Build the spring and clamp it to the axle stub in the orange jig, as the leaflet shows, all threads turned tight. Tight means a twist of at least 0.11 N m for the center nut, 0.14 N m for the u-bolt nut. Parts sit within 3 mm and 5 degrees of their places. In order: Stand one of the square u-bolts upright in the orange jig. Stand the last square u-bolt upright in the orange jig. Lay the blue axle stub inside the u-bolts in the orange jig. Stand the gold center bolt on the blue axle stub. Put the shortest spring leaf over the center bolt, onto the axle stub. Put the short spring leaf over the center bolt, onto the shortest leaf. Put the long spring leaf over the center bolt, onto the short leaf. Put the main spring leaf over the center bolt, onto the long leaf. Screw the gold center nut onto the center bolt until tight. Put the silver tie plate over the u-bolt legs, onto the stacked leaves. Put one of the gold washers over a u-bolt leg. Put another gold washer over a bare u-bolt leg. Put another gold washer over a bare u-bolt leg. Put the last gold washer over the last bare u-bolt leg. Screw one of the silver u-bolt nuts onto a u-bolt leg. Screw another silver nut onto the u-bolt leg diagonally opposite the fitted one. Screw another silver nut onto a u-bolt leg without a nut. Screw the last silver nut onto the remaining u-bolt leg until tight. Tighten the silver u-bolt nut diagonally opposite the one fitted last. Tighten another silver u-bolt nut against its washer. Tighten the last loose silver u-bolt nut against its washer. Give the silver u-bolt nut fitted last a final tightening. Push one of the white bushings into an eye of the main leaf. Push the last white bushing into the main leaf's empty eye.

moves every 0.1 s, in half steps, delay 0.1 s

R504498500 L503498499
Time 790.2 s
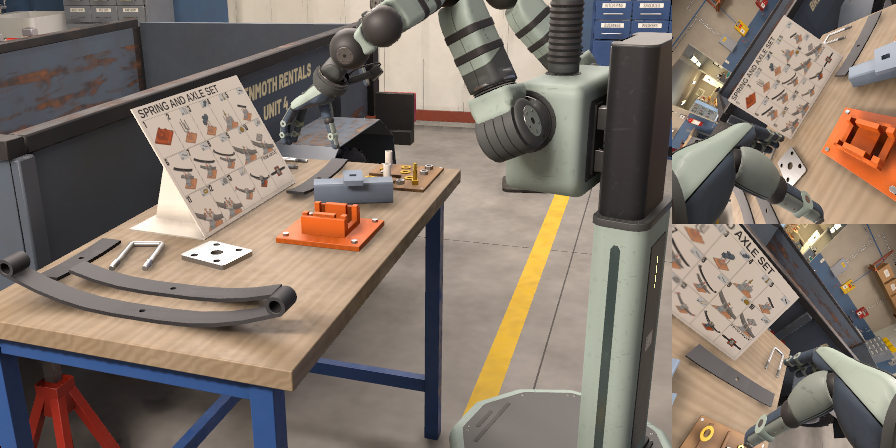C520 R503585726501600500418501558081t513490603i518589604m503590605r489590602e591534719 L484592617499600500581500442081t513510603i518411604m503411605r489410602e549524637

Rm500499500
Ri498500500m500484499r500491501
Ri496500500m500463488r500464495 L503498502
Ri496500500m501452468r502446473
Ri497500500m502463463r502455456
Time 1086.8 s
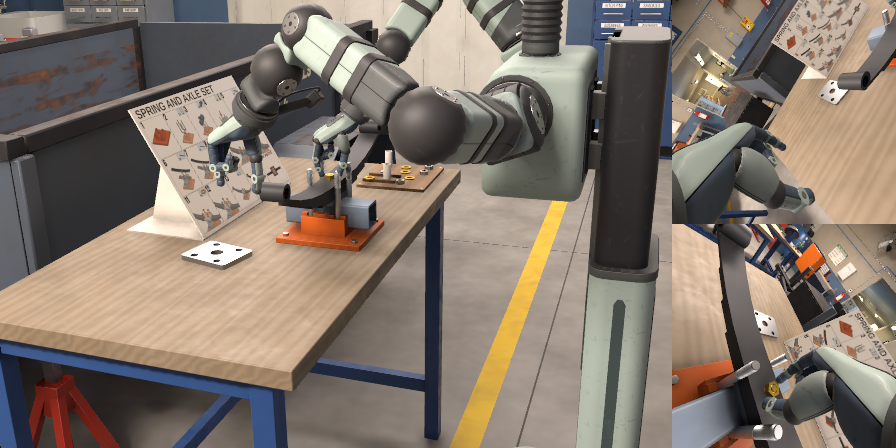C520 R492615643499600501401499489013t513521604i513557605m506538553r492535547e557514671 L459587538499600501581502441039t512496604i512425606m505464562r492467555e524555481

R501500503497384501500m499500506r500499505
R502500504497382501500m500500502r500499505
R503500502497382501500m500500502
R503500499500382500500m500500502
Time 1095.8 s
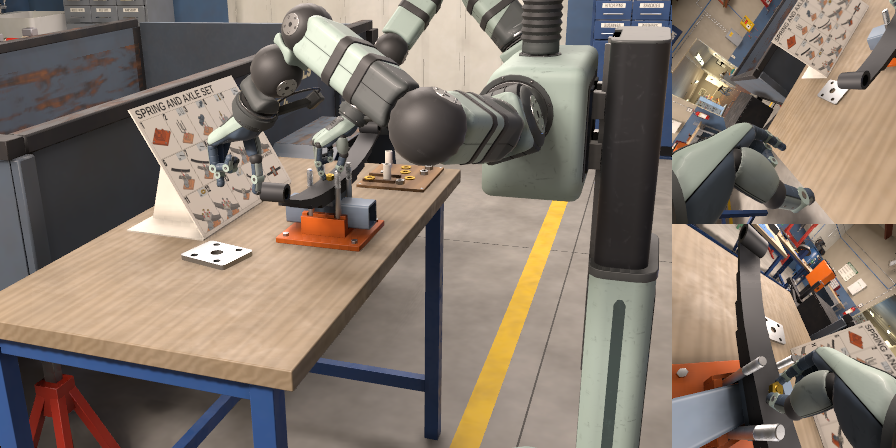C520 R492617642498600500401498485004t512528604i513552605m506537554r492535549e557515672 L459587538499600501581502441039t512496604i512425606m505464562r492467555e524555481

R501500503500608500500e444516421
R499498502502610501500
R500498500502612501500
R502498501502608501500
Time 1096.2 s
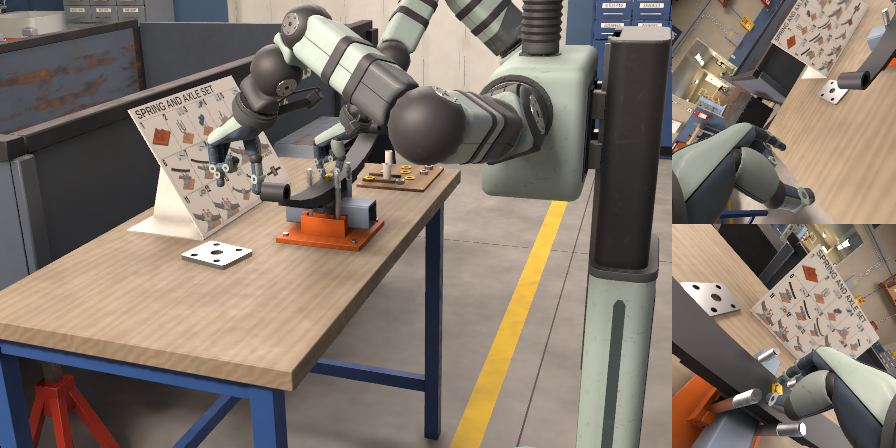C520 R492617642499600503420498560005t512527604i513551605m506538553r492536547e547517655 L458587538499600500581501441039t512496604i512425606m505464562r492467555e524555481

R503498502501572503500
hold
hold
R503498502498500499500
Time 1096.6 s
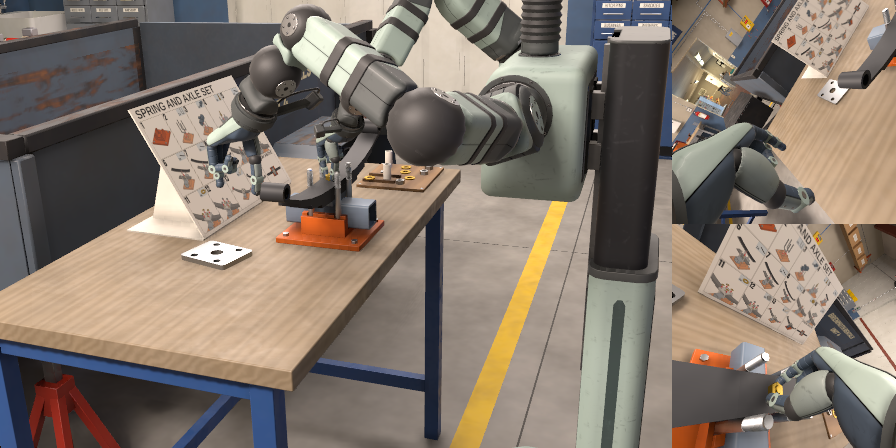C520 R492617642499600504451496587005t512527604i513551605m506538553r492536547e542521642 L458588538499600501581501441039t512496604i512425606m505464562r492467555e524555481

hold
hold
Rt503514495i502486495r500501500
R502496501500498500500t501506499i501495499r500501500
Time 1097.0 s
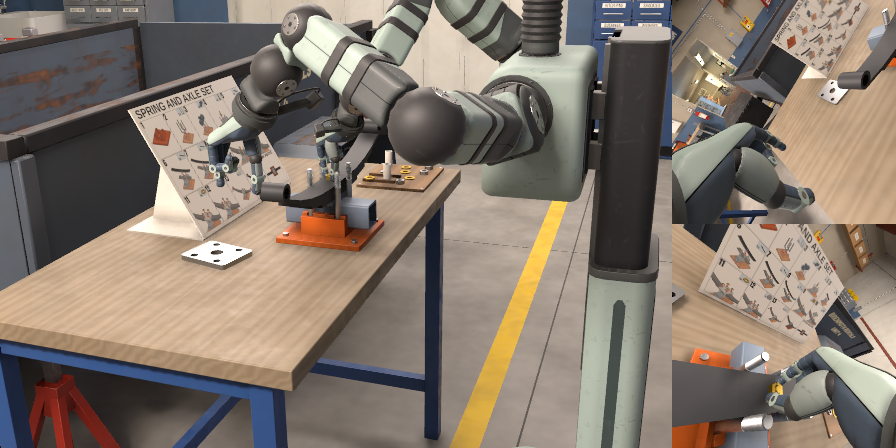C520 R492617642500600503451497587005t512527604i513551605m506538553r492536547e542521642 L458587538499600501581502441039t512496604i512425606m505464562r492467555e524555481

R502494501500494500500t500499500i500501500r500499500
R503494502500482500500r500499500
R503492502500444500500i500501500e520480546
R503490502499406502500t500500499e536474588
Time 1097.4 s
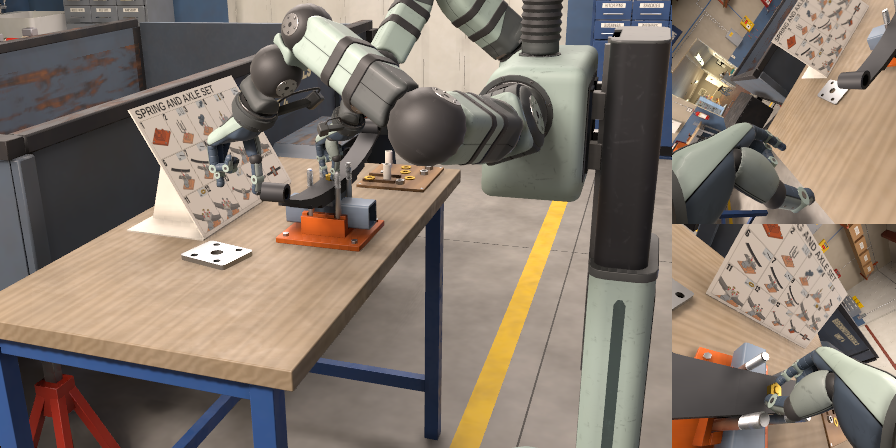C520 R492616642500600503446497584008t512525605i513553605m506538553r492535547e543520643 L458588538499600501581501441039t512496604i512425606m505464562r492467555e524555481

R503492502497392501500t500498500i500502500e544482616
R505498503498392499500t500495500i500505500m500500502r500500502e550490615
R503500502500392500500i500504500m500497504r500499504e552490588
R503498499499392502500m500498506r500500506e545492560
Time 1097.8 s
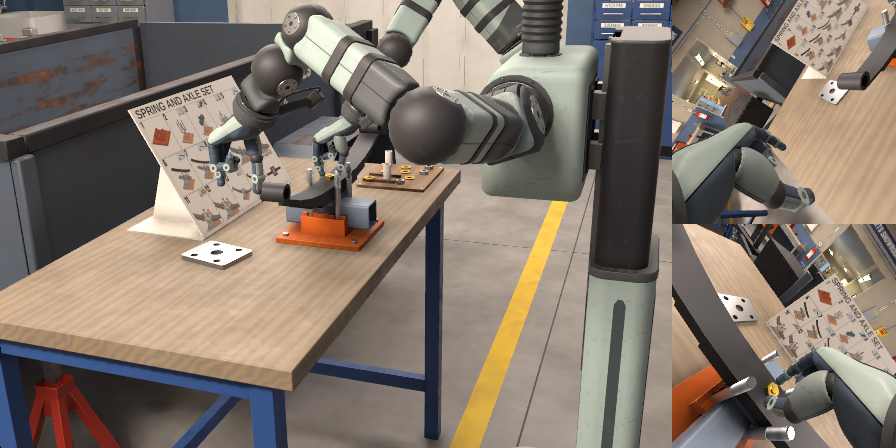C520 R492615643499600501402498517012t512523604i513556605m506538553r492535548e552515664 L459587538498600501581502441039t512496604i512425606m505464562r492467555e524555481

R501496498499390502500m500499506r500499505e529510562
R500496500499388502500m500500505r500499504
R502500504497386501500m499501503r500499503
R501502506498382499500m500500502
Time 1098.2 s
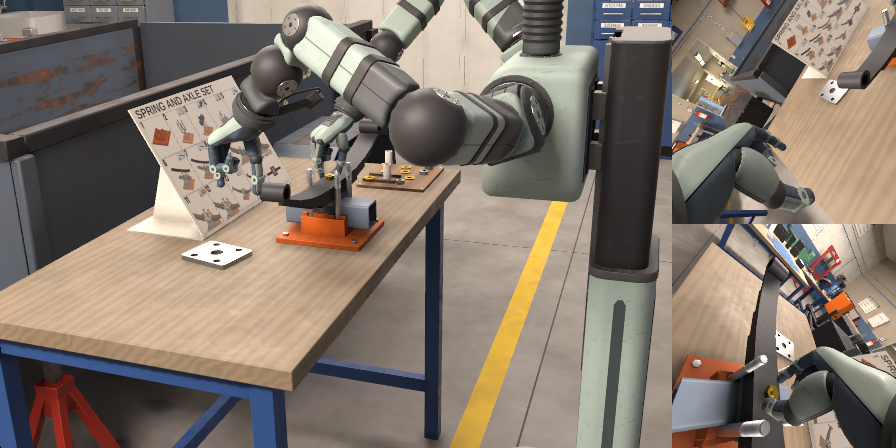C520 R492615642498600498419498441014t512520604i513558606m506536560r492534554e559517678 L459587538499600501581502441039t512496604i512425606m505464562r492467555e524555481

R502502504500380500500
R503500499500382500500m500500501
R504502500500382500500
R504506500500382500500
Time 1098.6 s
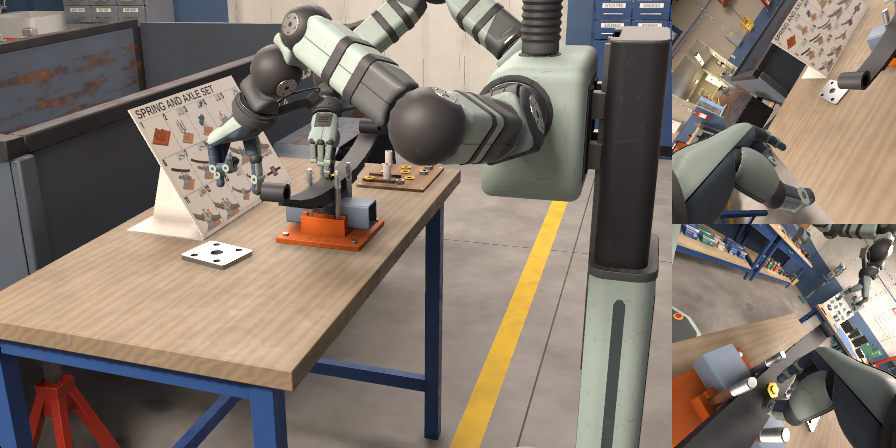C520 R492615642501600496492496400014t512520604i513558606m506536562r492534555e550526680 L458588538499600501581501441039t512496604i512425606m505464562r492467555e524555481

R503508502500406500500
R503504502500446500500
R506500502500478500500
hold
